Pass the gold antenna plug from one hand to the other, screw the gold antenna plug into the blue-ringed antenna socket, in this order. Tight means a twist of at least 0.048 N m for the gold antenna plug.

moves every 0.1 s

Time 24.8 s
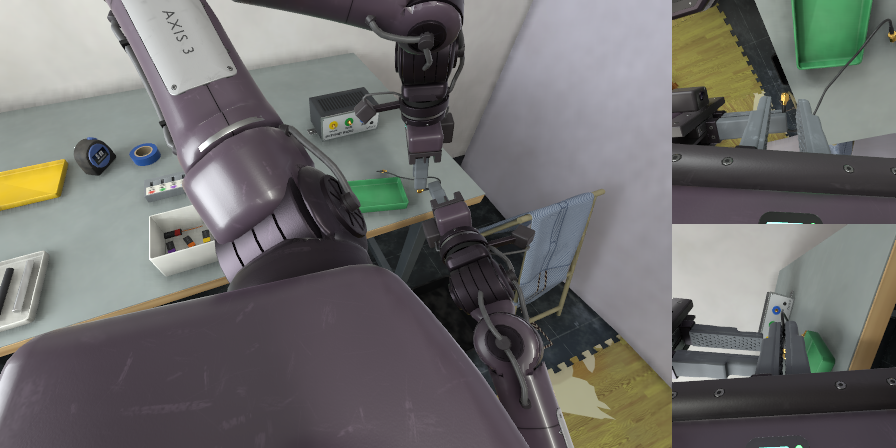C553 R544602353494511599538592492003e557608205 L536599352517598494509504600024e452513335

L502499498
hold
R500500498
hold
hold
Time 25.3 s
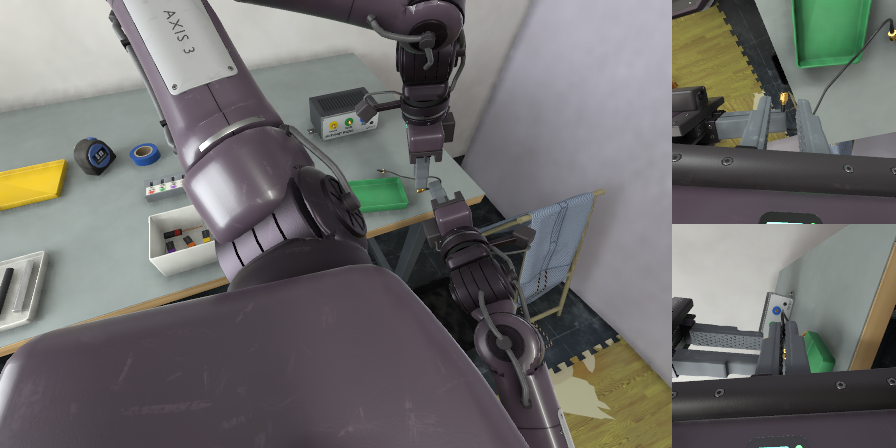C553 R544602353494511599538592492003e557608205 L536599352517598494509504600024e453513335

L500500497
L500503497
L500506498499499500500
L502509498
L504510497499499499500
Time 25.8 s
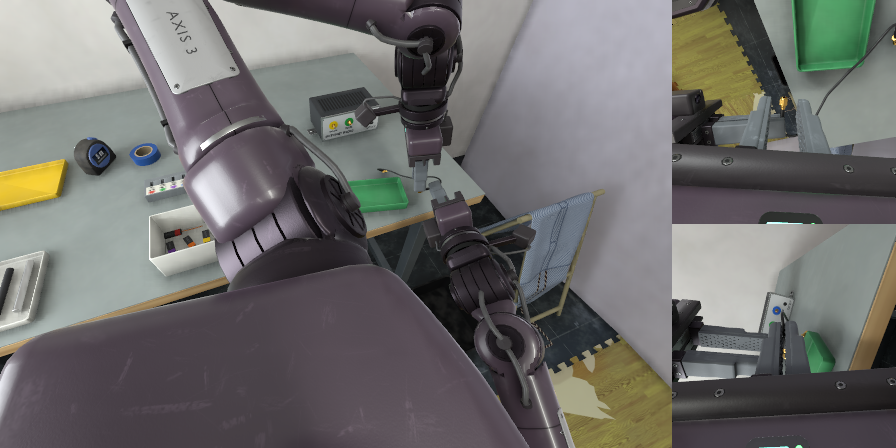C553 R544602353494511599538592492003e557608205 L536601352517598494508505600024e453514336

L505509496
L505509496500499500500
L505508497
L504506498499499500500
L503503497499499500500
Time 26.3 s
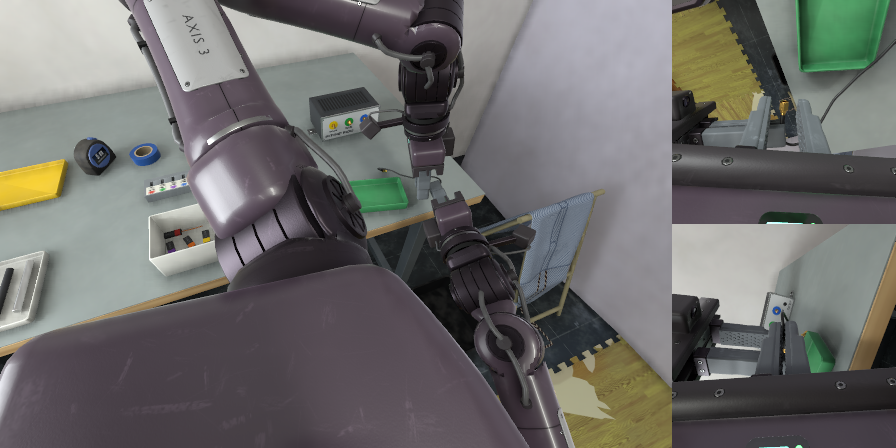C553 R544602353494511599538592492003e557608205 L539606352518598493506506600024e455516339

hold
hold
hold
L500499498500500500493
hold
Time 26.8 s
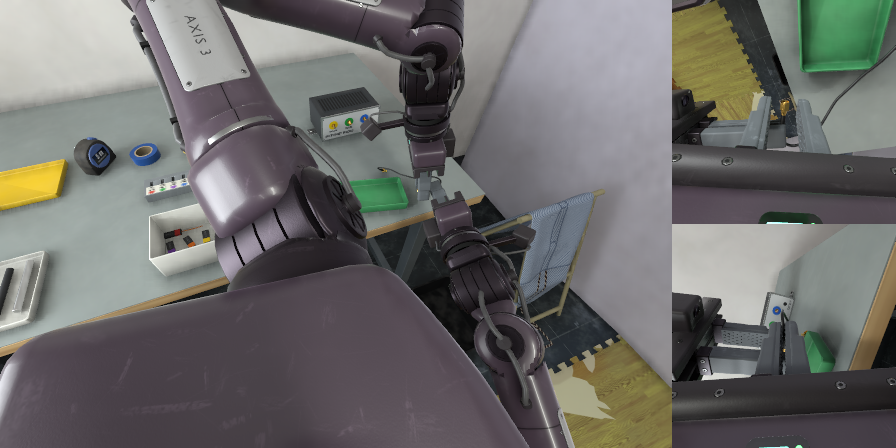C553 R544602353494511599538592492003e557608205 L539606352518598493506506600024e456516340

hold
hold
hold
L501500497500500500493
hold
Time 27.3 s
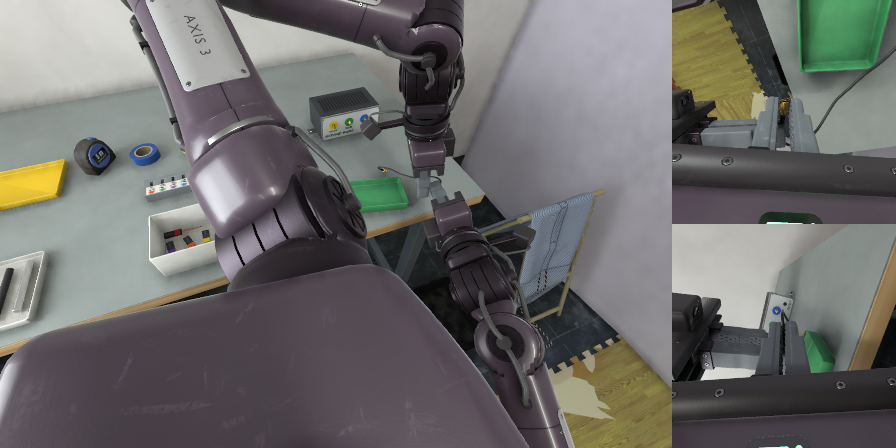C553 R544602353494511599538592492003e557608204 L539606352518598493506506600009e456516340

L501500497500500500497
hold
hold
hold
L500500498500500500497
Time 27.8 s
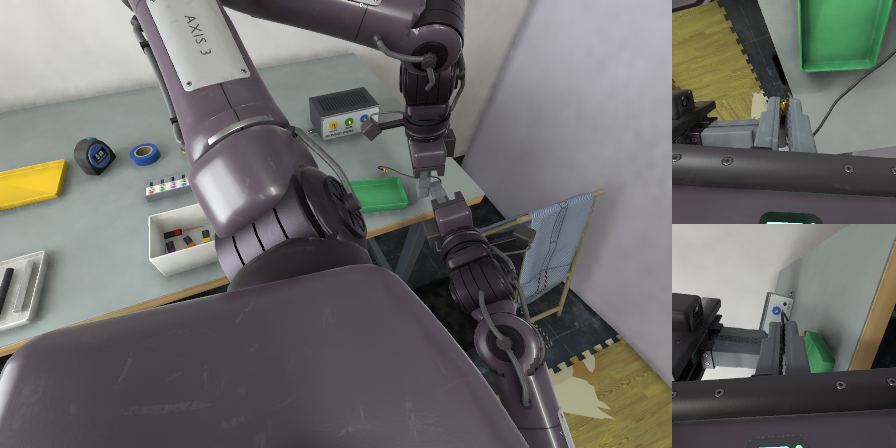C553 R544602353494511599538592492003e557608204 L539606352518598493505506600008e456516340

hold
hold
R500500498500500500527
hold
hold
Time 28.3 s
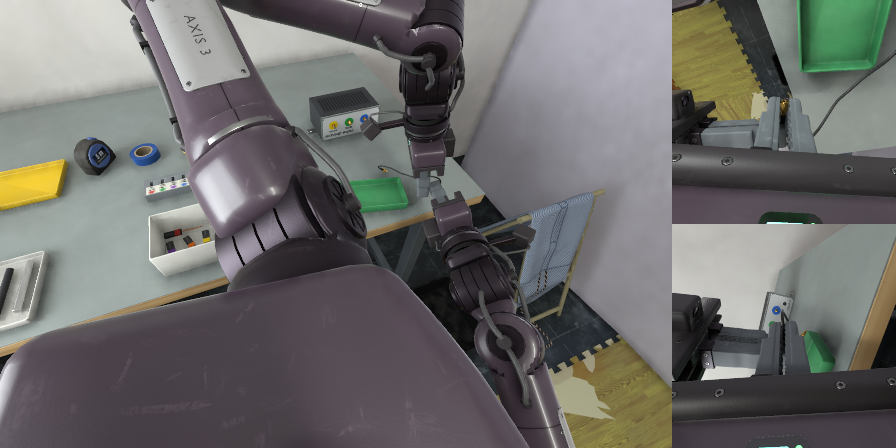C553 R544602353493511599538592492007e557608205 L539606352518598493506506600007e456516340

hold
hold
hold
hold
hold
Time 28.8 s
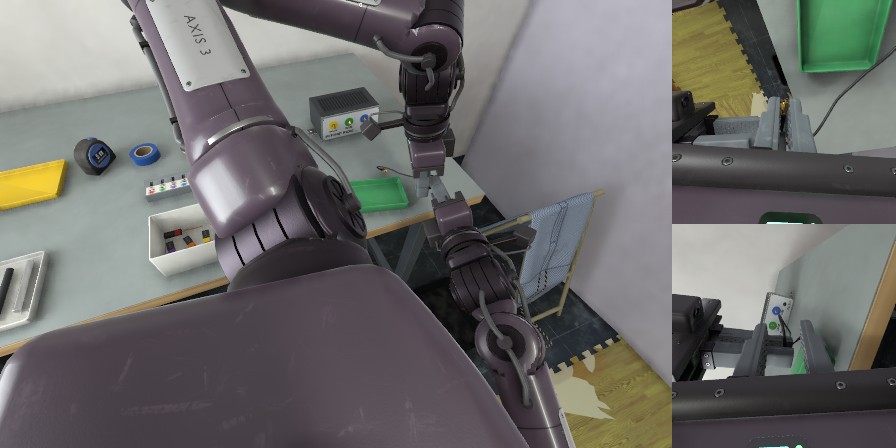C553 R544602353494511599538592492030e557608205 L539606352518598493505506600007e456516340

hold
hold
R499500497
R499499489
R500498480 L501500499500501500500
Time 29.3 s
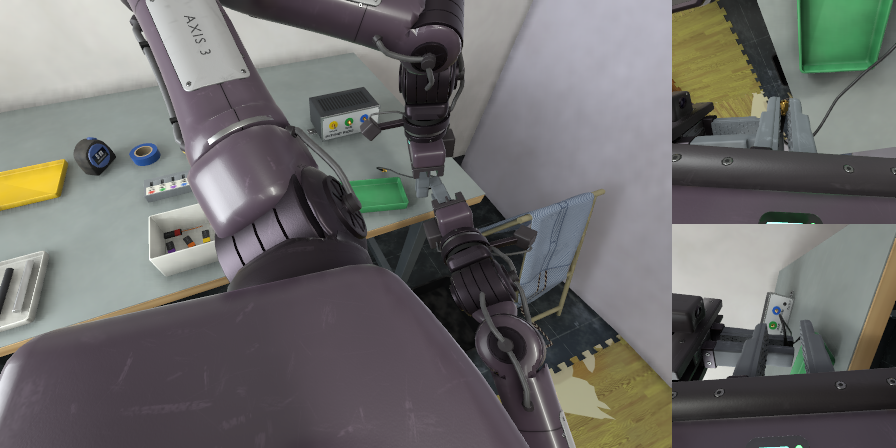C553 R544602351494511599538592492030e557608203 L539606352518598493506506600007e456516339

R501496472 L498500509502506500500
R502494469 L493502521505513502500
R503493469 L489504531507518503500e513490501
R502492470 L487504537508521504500
R501492474 L486504540509522504500
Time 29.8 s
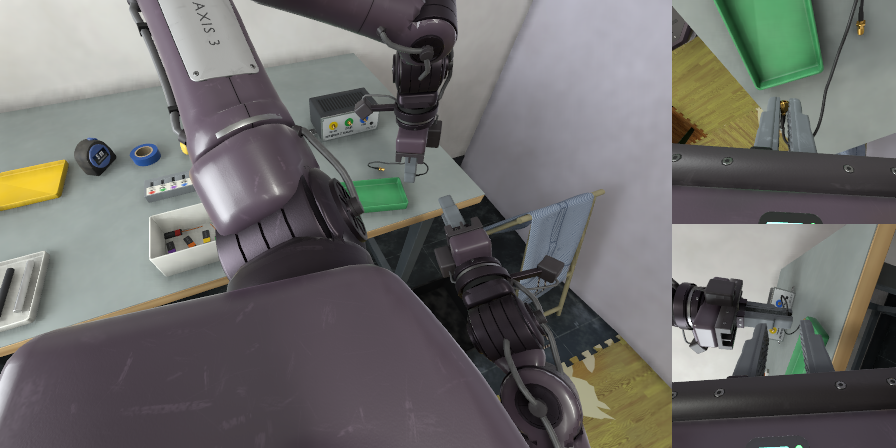C553 R545598336494511599538592492030e560611189 L534608366512599499531497595007e459512339

R501493479 L487504540510523504500
R501495488 L487504540510523504500
L487505539509523503500
L487505540509523503500
L487505540510523504500
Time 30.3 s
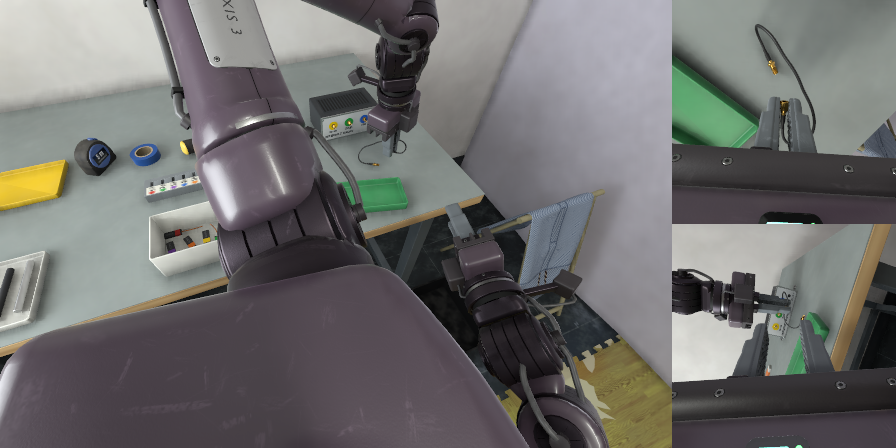C553 R545596330494511599538592492030e561612185 L527610389508599512569486571007e465508338

L487505539510523504500
L488506538509523503500e517506511
L489506533508520503500e515508512
L491505525507515502500
L495503513504508501500
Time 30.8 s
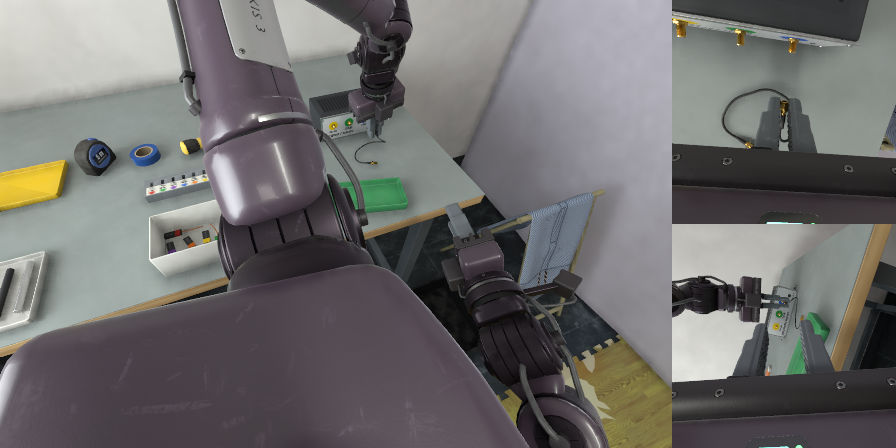C553 R545596330494511599538592492030e561612184 L521614409508597524591483537007e469507339

hold
L501499498501500500500
L501499497
hold
hold
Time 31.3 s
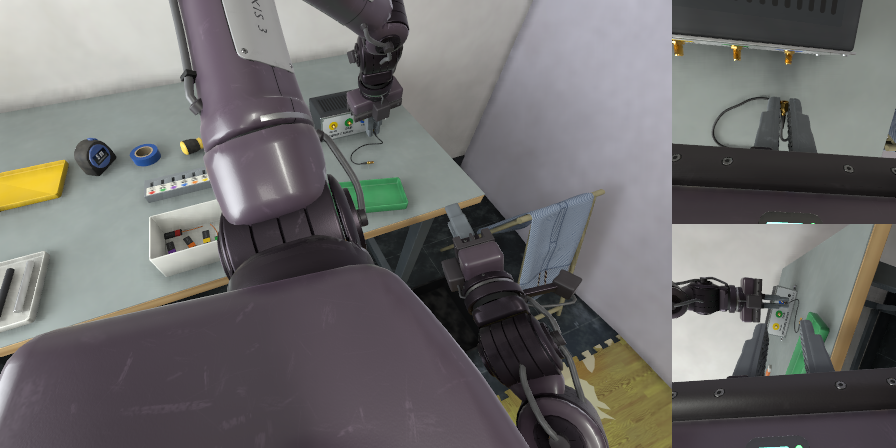C553 R545596330493511599538592492030e561612184 L520614410508596525592483535007e470507339

hold
hold
hold
hold
hold
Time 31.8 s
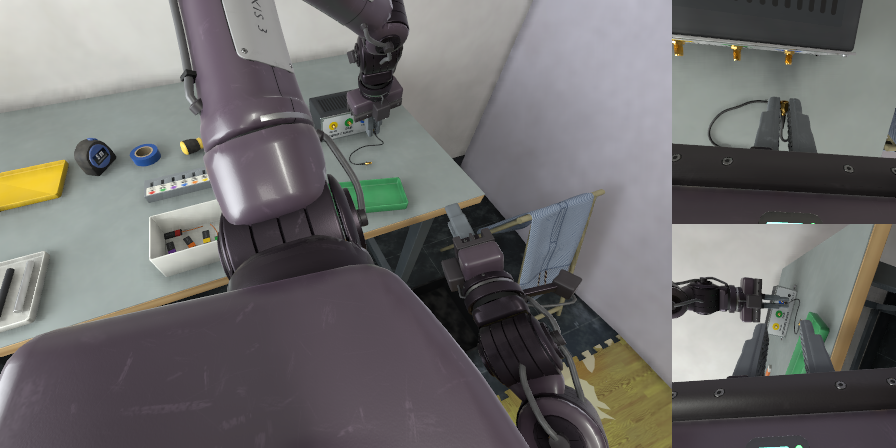C553 R545596330493511599538592492030e561612185 L520614410508596525592483535007e470507339

hold
hold
hold
hold
hold
